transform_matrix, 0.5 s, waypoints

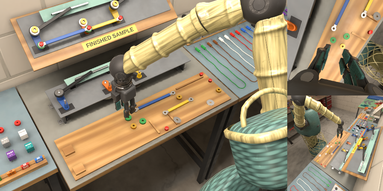R 657 -51 122, 3 -6 -100, -100 -9 -2, 38. Camera -17 416 1120, 51 -42 -75, -61 -79 3
matrix: 0.085 -0.996 0.026 0.657 -0.994 -0.086 -0.061 -0.051 0.063 -0.021 -0.998 0.122; gripper: 0.038

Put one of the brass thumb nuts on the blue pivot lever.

matrix: 0.005 -1.000 0.000 0.626 -1.000 -0.005 -0.004 -0.071 0.004 0.000 -1.000 0.059
